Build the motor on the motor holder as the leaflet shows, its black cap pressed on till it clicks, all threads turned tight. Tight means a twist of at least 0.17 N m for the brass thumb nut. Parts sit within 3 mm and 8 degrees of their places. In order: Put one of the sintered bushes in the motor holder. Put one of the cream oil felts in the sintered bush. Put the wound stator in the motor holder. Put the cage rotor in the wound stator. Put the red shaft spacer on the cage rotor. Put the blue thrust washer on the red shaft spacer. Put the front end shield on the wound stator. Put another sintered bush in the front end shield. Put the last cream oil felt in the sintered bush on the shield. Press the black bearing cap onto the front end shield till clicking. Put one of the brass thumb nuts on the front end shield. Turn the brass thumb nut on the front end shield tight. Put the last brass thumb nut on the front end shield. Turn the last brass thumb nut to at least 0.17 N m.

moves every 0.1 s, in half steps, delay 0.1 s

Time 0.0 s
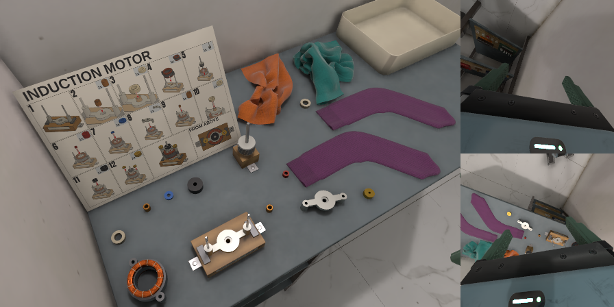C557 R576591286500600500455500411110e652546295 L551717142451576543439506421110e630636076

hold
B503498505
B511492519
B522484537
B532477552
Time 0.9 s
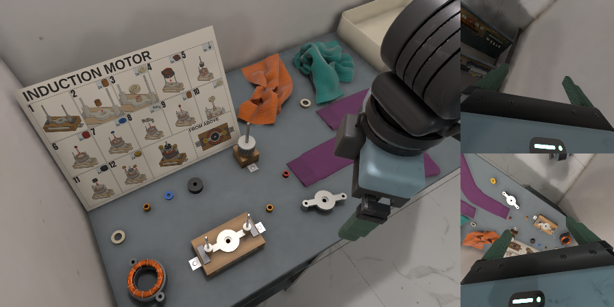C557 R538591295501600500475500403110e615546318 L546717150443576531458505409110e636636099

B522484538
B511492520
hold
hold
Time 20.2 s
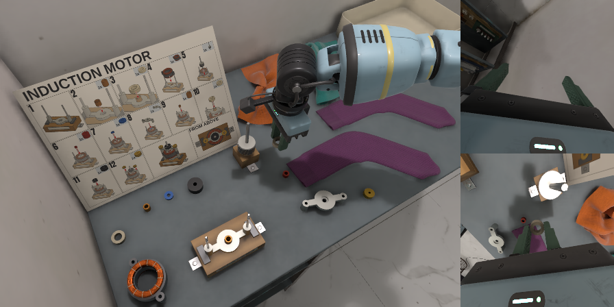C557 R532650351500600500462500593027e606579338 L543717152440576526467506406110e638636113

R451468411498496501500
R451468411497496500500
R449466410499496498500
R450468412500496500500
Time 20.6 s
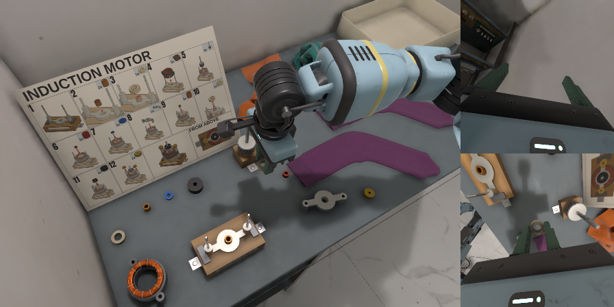C557 R521643332500600500459500591027e598588340 L543717152440576526467506406110e638636113

R451468411500496500500
R451474411500494500500e408554487
R451496414500494500500e412538483
R456524420499494498500e428520484
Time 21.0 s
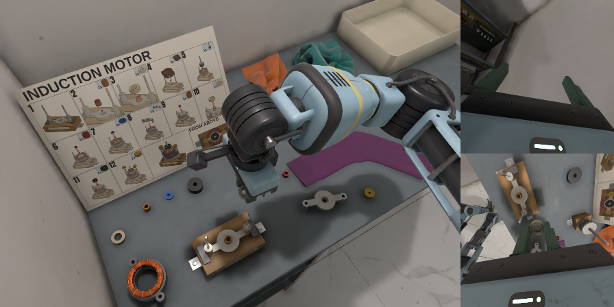C557 R510636313500600500456500590027e580602339 L543717152440576526467506406110e638636113

R469562443e464514490
R482586471498496501500
R494590489
R499572498500498500500
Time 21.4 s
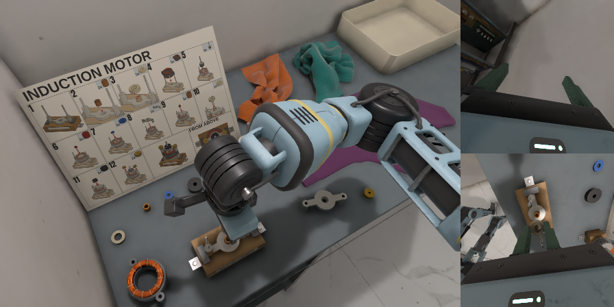C557 R503647300500600500453500588027e570607336 L543717152440576526467506406110e638636113

R501540502500498500500
hold
hold
hold
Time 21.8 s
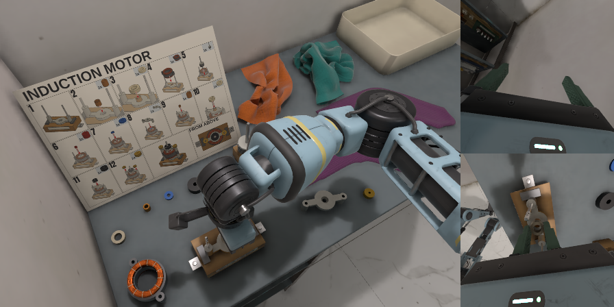C557 R503657300500600500452500588027e571610336 L543717152440576526467506406110e638636113

R500506500
R499510498
R499512498
R500510500
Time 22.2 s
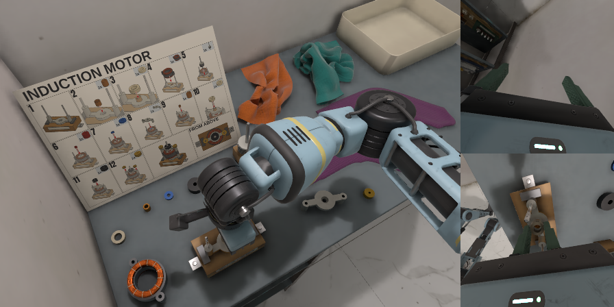C557 R503658300500600500452500588027e571610336 L543717152440576526467506406110e638636113

R500512500
R500514500
R500510500
hold
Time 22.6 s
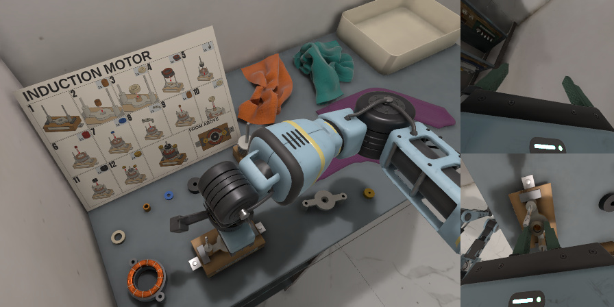C557 R503660300500600500452500588027e571611336 L543717152440576526467506406110e638636113

hold
hold
R500506500
R500510500
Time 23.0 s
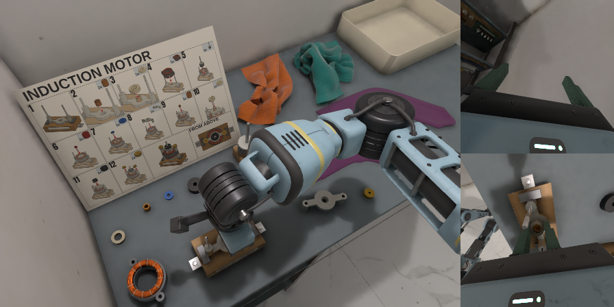C557 R503661300500600500452500588027e571611336 L543717152440576526467506406110e638636113

R500510500
R500508500500500500511
R500508500
hold
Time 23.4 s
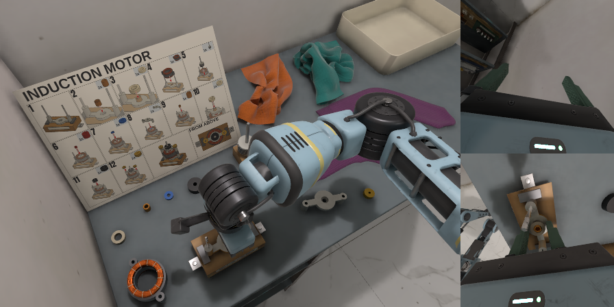C557 R503663300500600500452500588039e571611336 L543717152440576526467506406110e638636113

hold
hold
hold
R494470499500500500540
R488446494500504500540
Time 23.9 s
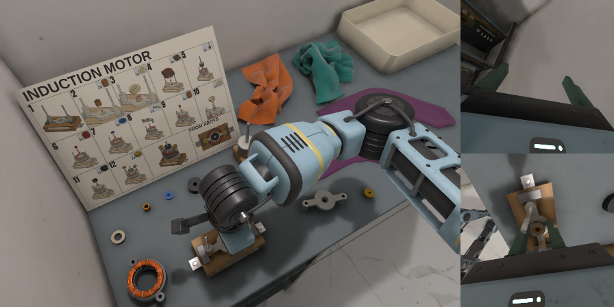C557 R503662300500600500452500588039e571611336 L543717152440576526467506406110e638636113

R470458485500518500540
R454488478500530500540
R442500475500538500531
R439500475499538498500
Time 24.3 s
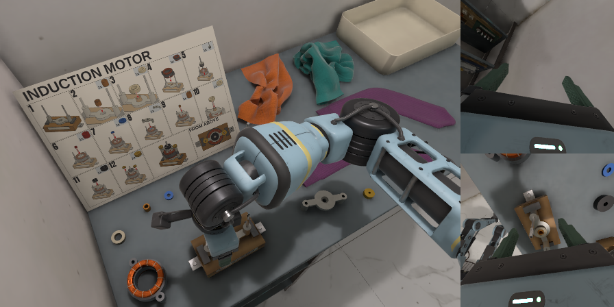C557 R495655296500600500466500594089e564612333 L543717152440576526467506406110e638636113

R437500473500538500500
R438500470500538500500
R436500472500538500500e437500463
R436500472500538500500e442486467
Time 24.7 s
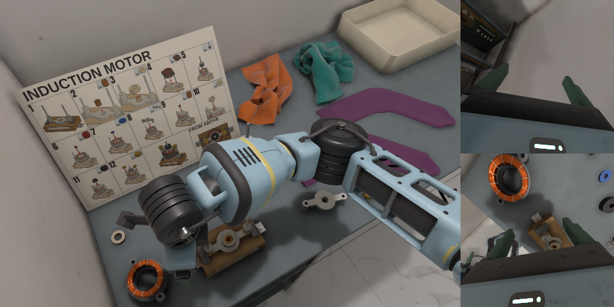C557 R482655290501600499495501600098e551616326 L543717152440576526467506406110e638636113

R436500472501540502500e444488465
R437500473501538502500
R442502475500538500500
R448500477498536501500
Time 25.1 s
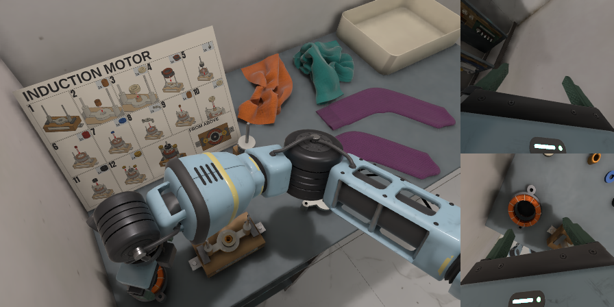C557 R468655284500600500524500597098e538615318 L543717152440576526467506406110e638636113

R463516483500524500500
R476524489500510500500
R488520494
hold
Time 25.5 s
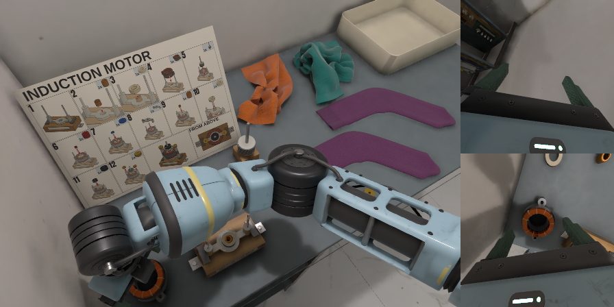C557 R461658281501600500538500592098e531615311 L543717152440576526467506406110e638636113

R500500500501500502500
hold
hold
R506522501500502500500
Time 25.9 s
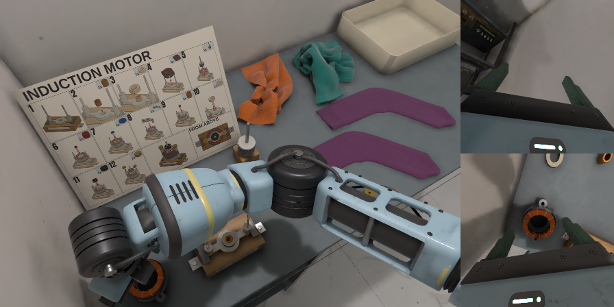C557 R461659281500600500538500592098e531616311 L543717152440576526467506406110e638636113

R510542500
R507550499499502498500
R500542500498502501500
R500528500
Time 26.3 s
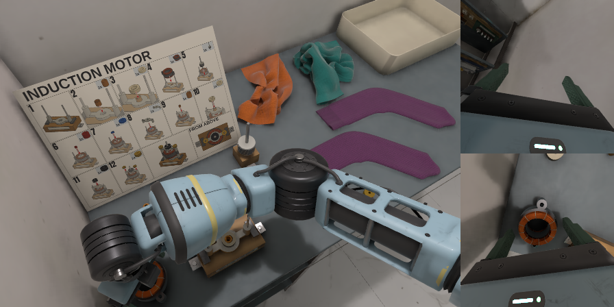C557 R462667281500600500540500592098e533619311 L543717152440576526467506406110e638636113

R500512500
hold
hold
R500500500500500500466
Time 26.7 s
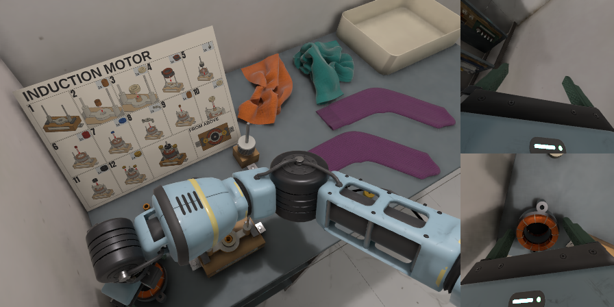C557 R462670281500600500540500592098e533620311 L543717152440576526467506406110e638636113

hold
hold
hold
hold
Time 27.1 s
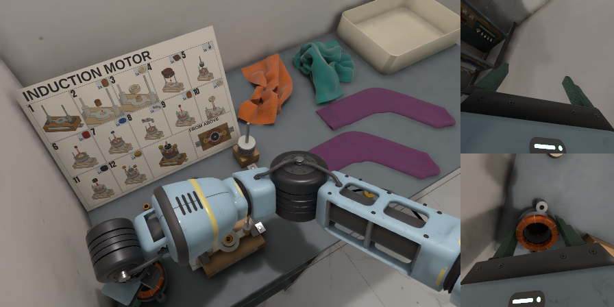C557 R462670281500600500540500592078e533620311 L543717152440576526467506406110e638636113

hold
R500466500
R500430500
R499396498
R506386501e488444510
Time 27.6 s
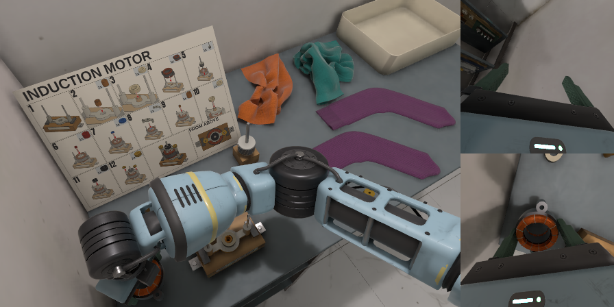C557 R462661281500600500540500592078e533618311 L543717152440576526467506406110e638636113

R516388507500498500500e500426526
R530398515500492500500e514418537
R537430517500476500500e524436537
R535458515500460500500e527462530
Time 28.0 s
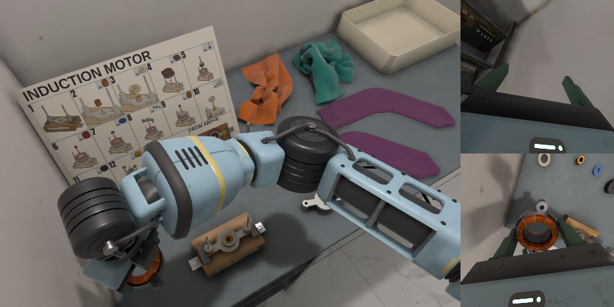C557 R466639283500600500536500593078e533604316 L543717152440576526467506406110e638636113

R537476517500452500500e529470530
R541480519500450500500e532474531
R548480521500452500500e538482531
R552482523500452500500e543490532
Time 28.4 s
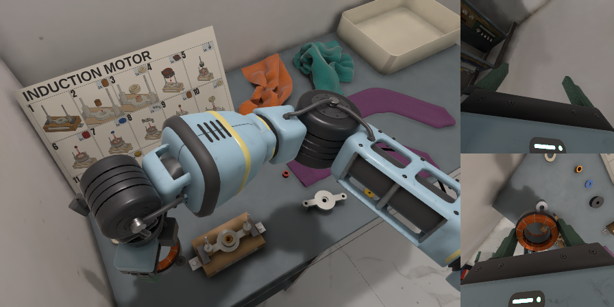C557 R475634287500600500501500600078e540597323 L543717152440576526467506406110e638636113

R554486523500452500500e549496532
R553486524500452500500e545494528
R553486524500452500500e547492526
R553484524500452500500e548492525
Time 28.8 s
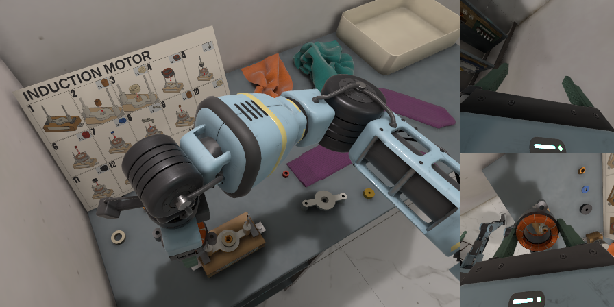C557 R486632292500600500465500594078e550595330 L543717152440576526467506406110e638636113

R554486523500452500500e550494524
R552486523500452500500e550494521
R543490519502452499500e541494516
R533498515500456500500e536496512
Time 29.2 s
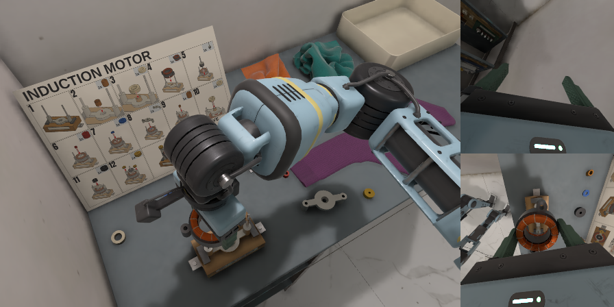C557 R497630297500600500434500575078e561594335 L543716152440576526466506406110e638636113

R527524511500472500500e536504512
R523538510
R515528506
hold
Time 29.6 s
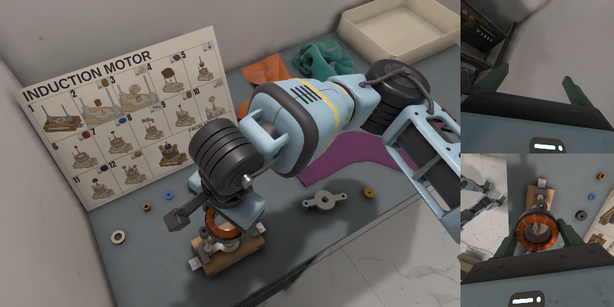C557 R503636300500600500422500563078e568595338 L543717152440576526467506406110e638636113

hold
hold
R498508501
R497518503500502500500
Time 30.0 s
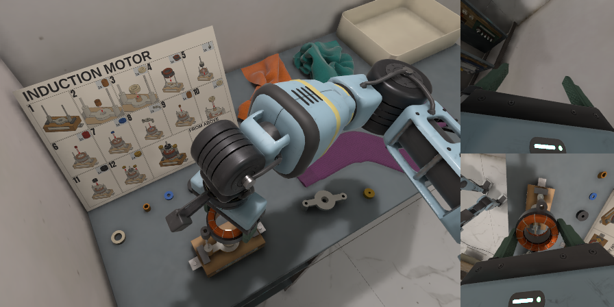C557 R503637300500600500422500563078e569595338 L543717152440576526467506406110e638636113

R498516501
R500506500
R500506500
R500508500
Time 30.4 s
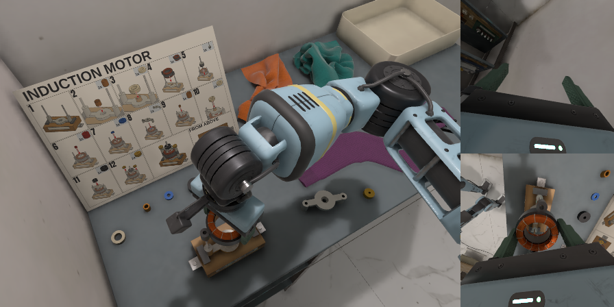C557 R503640300500600500423500563078e569596338 L543717152440576526467506406110e638636113

hold
R500500500
hold
hold
R500514500
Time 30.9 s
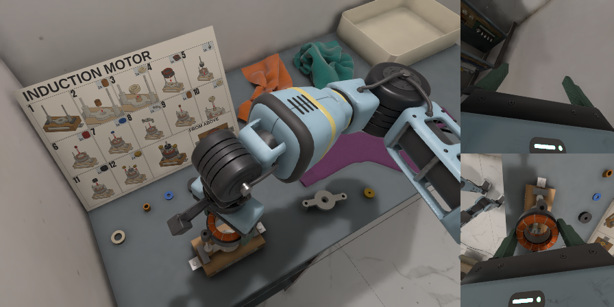C557 R503642300500600500423501563078e570597338 L543717152440576526467506406110e638636113

R500534500
R500546500
R500546500
R498544501
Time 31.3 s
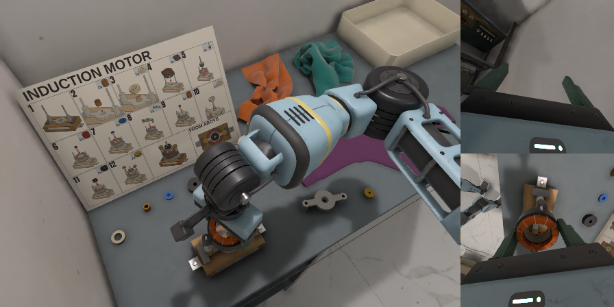C557 R503650300500600500423501563078e570598338 L543717152440576526467506406110e638636113

R498536501
R500522500
R500512500500500500510
hold
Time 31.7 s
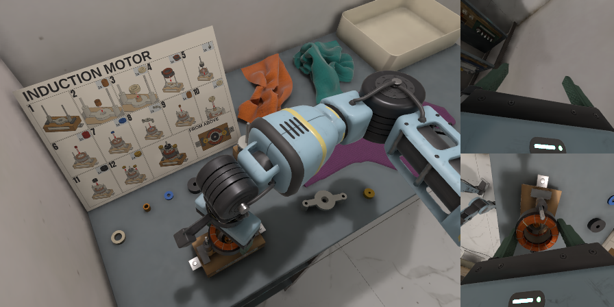C557 R503657300500600500423500563078e570601338 L543717152440576526467506406110e638636113

R500502500500500500500
hold
hold
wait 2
R500476500
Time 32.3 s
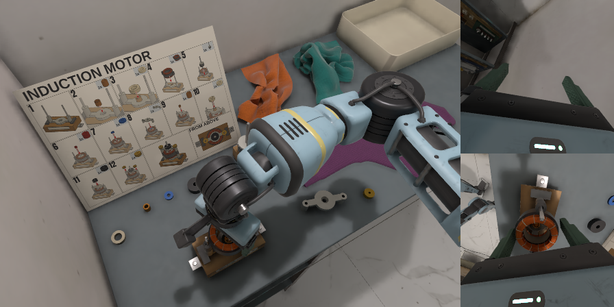C557 R503657300500600500423500563088e570601338 L543717152440576526467506406110e638636113

R500450500
R500428500
R502422506500500500460
R507430531500500500460
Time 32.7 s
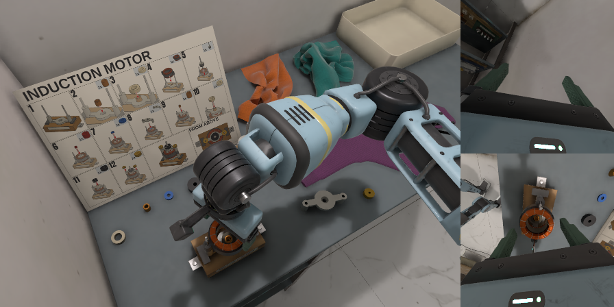C557 R503645300500600500423500563087e570599338 L543717152440576526467506406110e638636113

R512444560500500500460e529472507
R514466581500500500464
R517486594
R518496599
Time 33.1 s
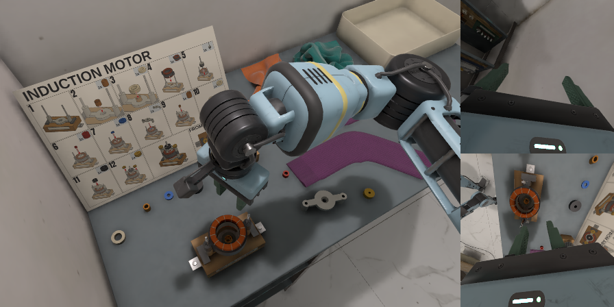C557 R505635314500600500423500563031e576594339 L543717152440576526467506406110e638636113

R518496599
R518496599
R518496599
R518496599
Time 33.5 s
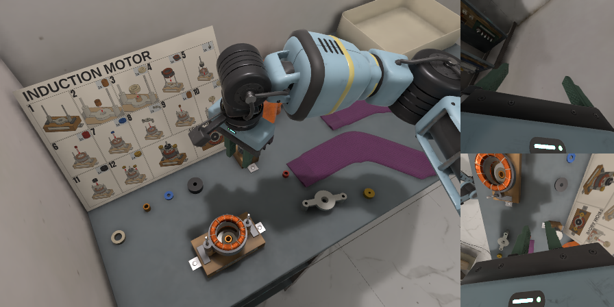C557 R509634335500600499423501563030e584592340 L543717152440576526467506406110e638636113

R518496596
R516496580
R512496562
R506498533
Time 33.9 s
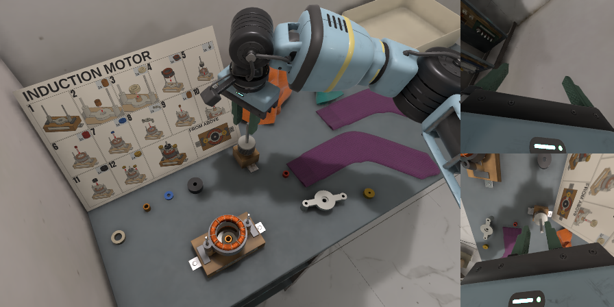C557 R513634354500600499423501563030e587592341 L543717152440576526467506406110e638636113

hold
hold
hold
hold
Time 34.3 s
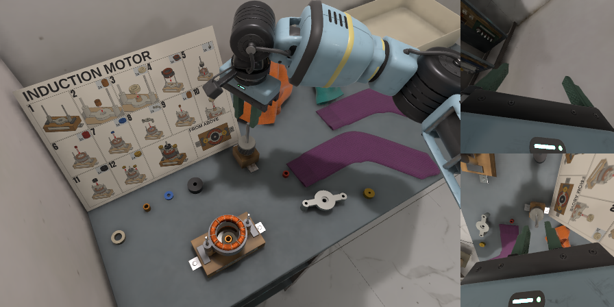C557 R513633357500600500423501563030e587591341 L543717152440576526467506406110e638636113

R504526502
R508552504
R507562502
R503556500
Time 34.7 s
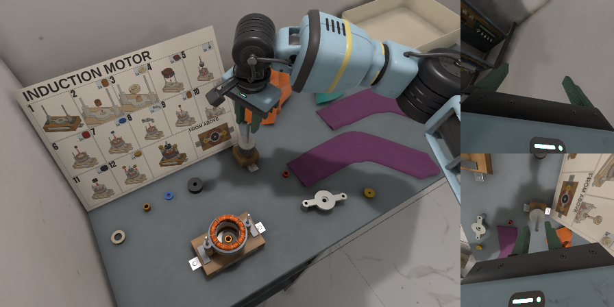C557 R514641357501600500423501563030e589592341 L543717152440576526467506406110e638636113

R500536500
R500516500
R500504500501500502500
hold
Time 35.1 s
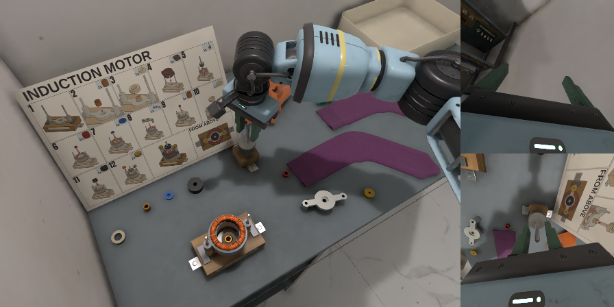C557 R514647357501600500423501563030e590593341 L543717152440576526467506406110e638636113

hold
R500498500500500500470
hold
hold
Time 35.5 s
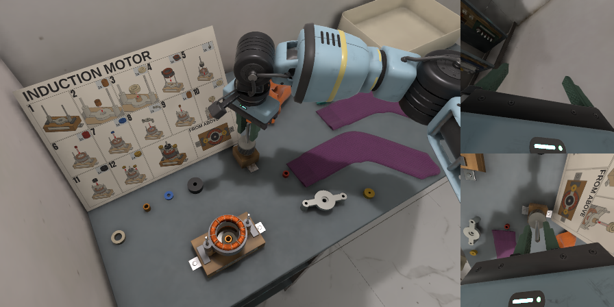C557 R514647357500600500423500563018e590593341 L543717152440576526467506406110e638636113

hold
hold
hold
R500474500
R499448496
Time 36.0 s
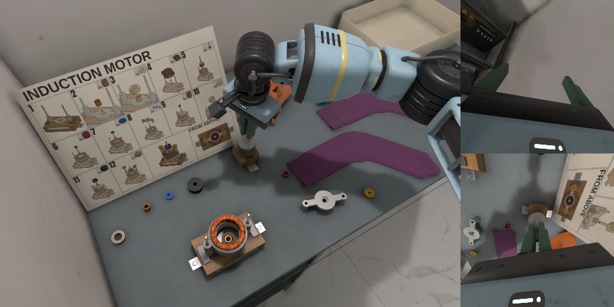C557 R515647357500600500423500563008e590593341 L543717152440576526467506406110e638636113

R495434478
R491438456
R486446429
R481458410
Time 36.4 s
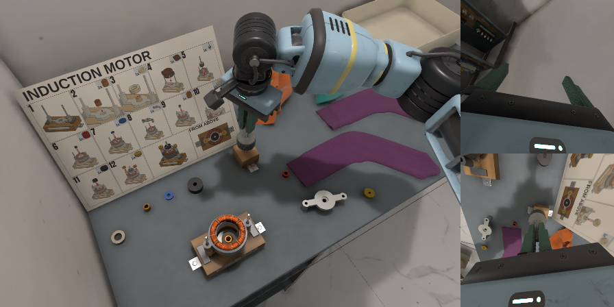C557 R513633349500600500423500563008e589591341 L543717152440576526467506406110e638636113

R479462401e473492501
R481464400e468494498
R481462400e462498497
R481466400499500498500
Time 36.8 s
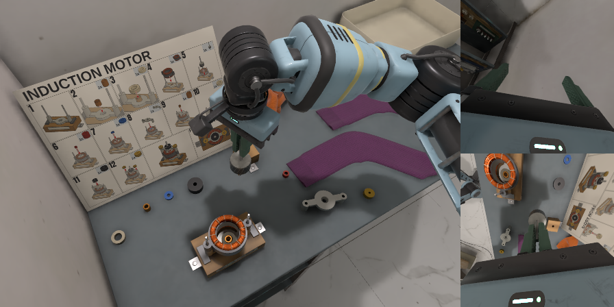C557 R509626330500600501423499563008e584591341 L543717152440576526467506406110e638636113

R478466399
R479476401
R483506411
R484540426
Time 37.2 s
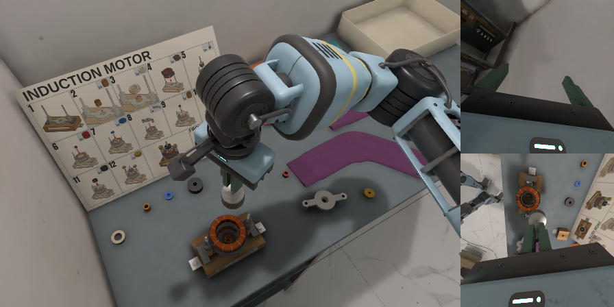C557 R504622306500600501423500563008e570591338 L543717152440576526467506406110e638636113

R489560455
R496560483
R500536497
hold
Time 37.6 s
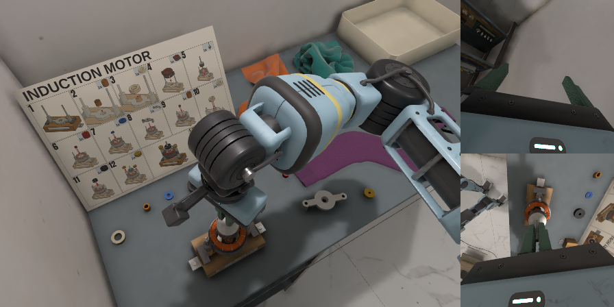C557 R503633300500600500423500563008e568595338 L543717152440576526467506406110e638636113

R500498500
hold
hold
R500506500
R501512502
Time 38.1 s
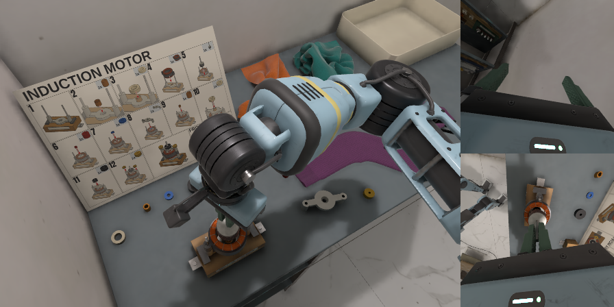C557 R503633300500600500423500563008e568595338 L543717152440576526467506406110e638636113

R501512502
R500508500
R500510500
R500510500
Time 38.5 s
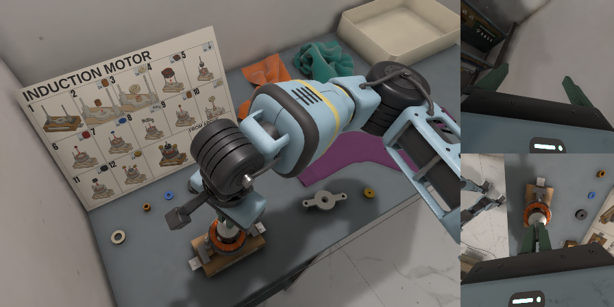C557 R503636300500600500423500563008e569596338 L543717152440576526467506406110e638636113

R500512500
hold
hold
R499506498
R499502498
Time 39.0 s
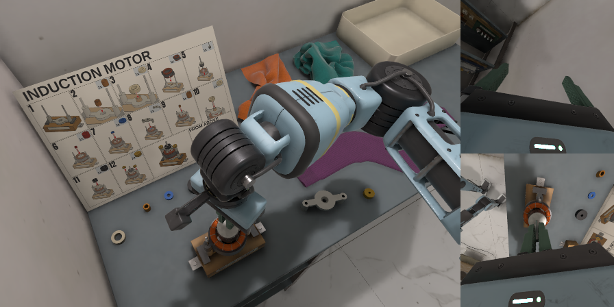C557 R503636300500600501423500563008e569596338 L543717152440576526467506406110e638636113

R500502497
hold
R502502499
R503502500
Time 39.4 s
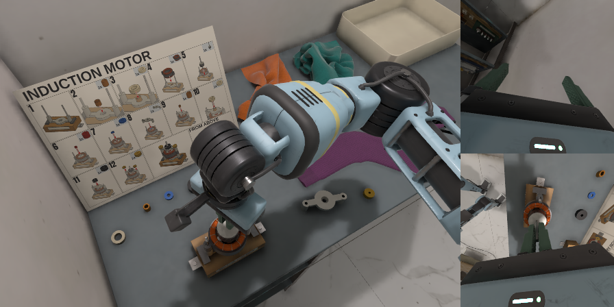C557 R503636300500600501423499563008e568596338 L543717152440576526467506406110e638636113

hold
R501502502
R500502503
hold
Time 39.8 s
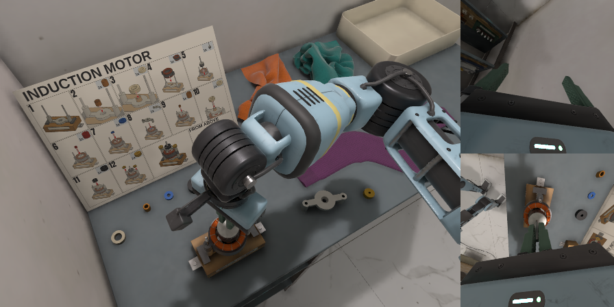C557 R503636300500600500422499563008e569596338 L543717152440576526467506406110e638636113

R498502501
R497502500
hold
R499502498
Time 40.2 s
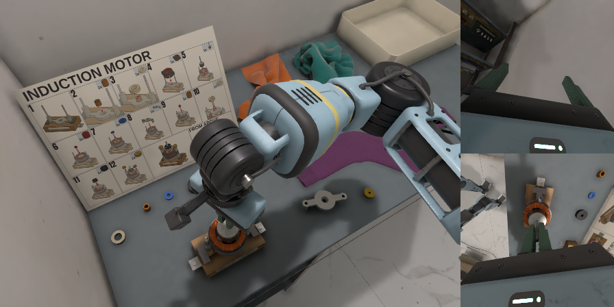C557 R503636300500600500423500563008e569596338 L543717152440576526467506406110e638636113

hold
R500502500
R500506500
R500510500
R500512500
